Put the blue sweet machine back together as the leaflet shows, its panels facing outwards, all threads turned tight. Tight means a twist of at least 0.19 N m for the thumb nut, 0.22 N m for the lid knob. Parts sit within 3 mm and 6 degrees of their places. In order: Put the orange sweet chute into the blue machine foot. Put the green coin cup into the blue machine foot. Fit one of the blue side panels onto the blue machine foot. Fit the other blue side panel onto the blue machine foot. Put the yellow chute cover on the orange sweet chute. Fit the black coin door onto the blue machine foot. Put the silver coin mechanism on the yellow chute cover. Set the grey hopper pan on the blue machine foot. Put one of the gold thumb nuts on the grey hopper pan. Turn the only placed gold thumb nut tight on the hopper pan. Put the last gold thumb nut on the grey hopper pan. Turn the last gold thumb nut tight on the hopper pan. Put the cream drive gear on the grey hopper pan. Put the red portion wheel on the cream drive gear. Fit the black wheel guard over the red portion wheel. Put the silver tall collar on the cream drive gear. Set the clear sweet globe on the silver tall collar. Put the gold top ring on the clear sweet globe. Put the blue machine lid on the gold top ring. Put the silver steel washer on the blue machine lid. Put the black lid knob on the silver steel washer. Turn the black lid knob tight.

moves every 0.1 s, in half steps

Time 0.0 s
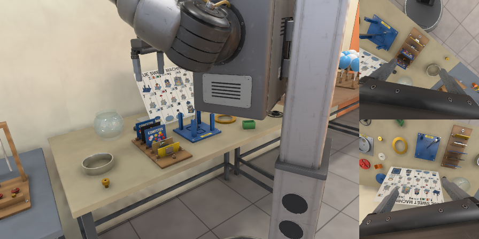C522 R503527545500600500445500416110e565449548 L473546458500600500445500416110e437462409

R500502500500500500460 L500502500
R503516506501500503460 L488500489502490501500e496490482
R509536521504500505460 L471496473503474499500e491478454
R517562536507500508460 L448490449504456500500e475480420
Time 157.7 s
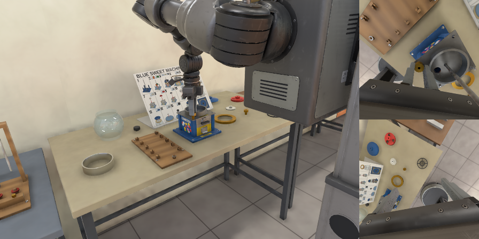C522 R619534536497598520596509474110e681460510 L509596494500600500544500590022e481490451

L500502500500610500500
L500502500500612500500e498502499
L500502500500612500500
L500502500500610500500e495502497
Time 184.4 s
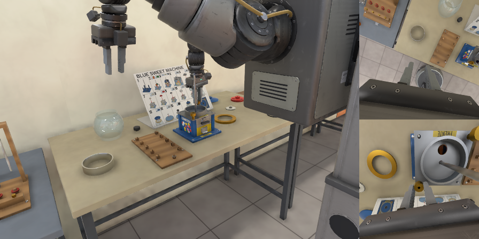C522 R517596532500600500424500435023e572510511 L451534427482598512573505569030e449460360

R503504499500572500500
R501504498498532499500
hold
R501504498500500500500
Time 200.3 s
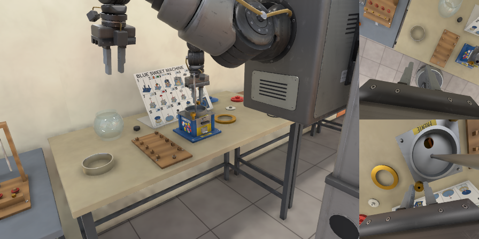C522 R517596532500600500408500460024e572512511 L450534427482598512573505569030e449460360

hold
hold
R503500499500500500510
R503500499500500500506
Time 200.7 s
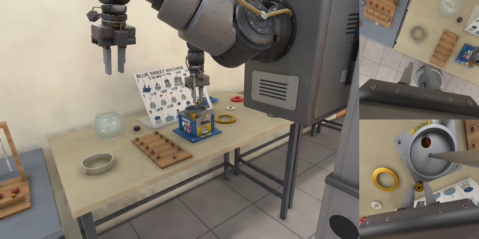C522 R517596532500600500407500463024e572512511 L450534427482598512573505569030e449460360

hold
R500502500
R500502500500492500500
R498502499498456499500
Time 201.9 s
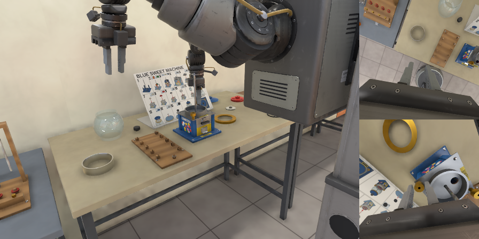C522 R517596532500600500526500403030e572503510 L450534427482598512573505569030e449460360

R501500498500388500500e502504501
R501502498500386500500
R500502500500384500500e500498500
R500502500500384500500e498498499
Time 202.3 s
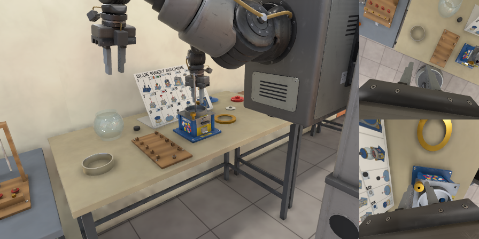C522 R517596532500600500586500449030e572503510 L451534427482598512573505569030e449460360

R500502500500386500500e497504496
R500502500500386500500e501500503
R500502500500384500500e500502500
R500502500500384500500e500500500
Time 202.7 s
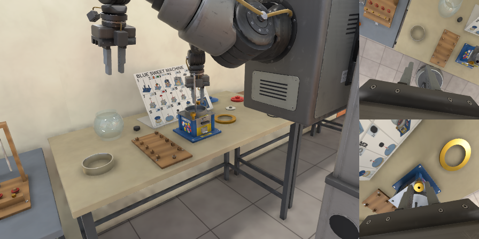C522 R517596531500600500597500524030e572503510 L451534427482598512573505569030e449460360

R500500500500384500500e501498503
R500502500500384500500e501498503
R502502501500386500500e500498500
R500502500500386500500e501500503
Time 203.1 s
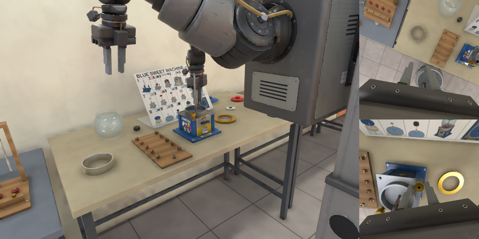C522 R517596532500600500552500586030e572503510 L451534427482598512573505569030e449460360

R500502500500386500500e501498503
R500502500500384500500e501500503
R500500500500386500500e501500503
R500502500500384500500e501502503
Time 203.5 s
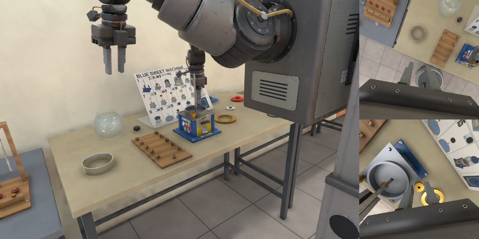C522 R517596532500600500477500597030e572503510 L451534427482598512573505569030e449460360

R502502501500384500500e499502497
R500502500500384500500
R500502500500392500500
R501502498500428500500
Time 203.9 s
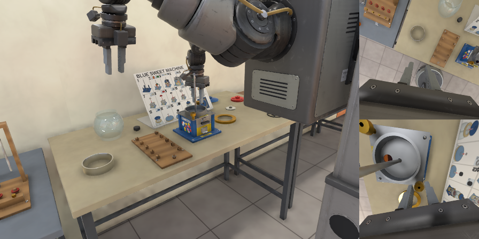C522 R517596532500600500416500553030e572501510 L451534427482598512573505569030e449460360

hold
hold
hold
R502502501500500500500
R502502501500500500471
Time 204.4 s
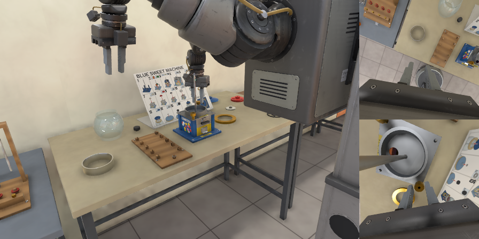C522 R517596531500600500409500542030e572500509 L451534427482598512573505569030e449460360

hold
hold
hold
R500502500500508500500
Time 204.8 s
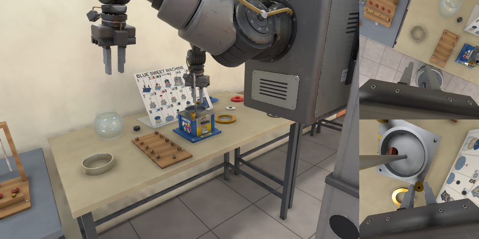C522 R517596532500600500409500542024e572500509 L450534427482598512573505569030e449460360

R500502500500544500500
R500502500500584500500
R500502500500608500500
R500502500500614500500
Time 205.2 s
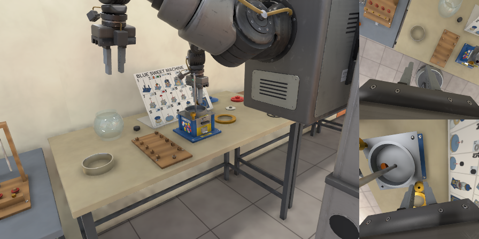C522 R517596532500600500445500584024e572503510 L450534427482598512573505569030e449460360

R500502500500614500500
R500502500500614500500
R500502500500614500500
R500502500500614500500e503512504
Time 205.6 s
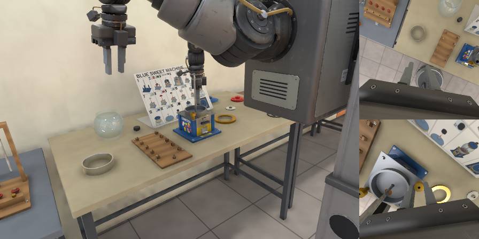C522 R517596532500600500520500598024e572508510 L451534427482598512573505569030e449460360

R500502500500614500500 Le501502498
R500502500500616500500e500502504
R502500501500616500500e503498504 Le497492501
R502500501502614501500e502500505
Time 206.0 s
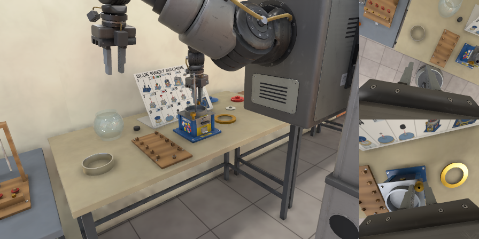C522 R517596532500600500583500555024e572509510 L450534427482598512573505569030e449461360

R502500501500614500500e499498502
R500500500500614500500e497498501
R500500500500616500500e499498502
R500500500500616500500e500500500
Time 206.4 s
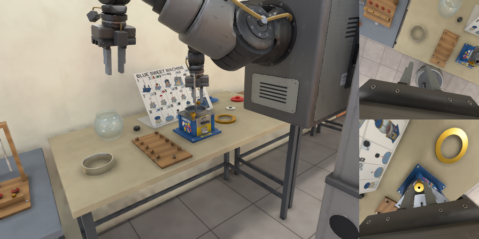C522 R517596532500600500598500481024e572509510 L450534427482598512573505569030e449461360

R500500500500614500500e500500500
R502500501500614500500e500498500
R502500501500616500500e499502502
R502500501500616500500e502498501
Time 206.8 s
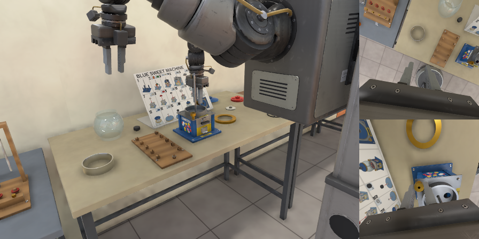C522 R517596532500600500556500417024e572509510 L450534427482598512573505569030e449460360

R502500501500616500500e502496501
R502500501500614500500e502496501
R500500500500614500500e500500500
R500500500500614500500e500498500
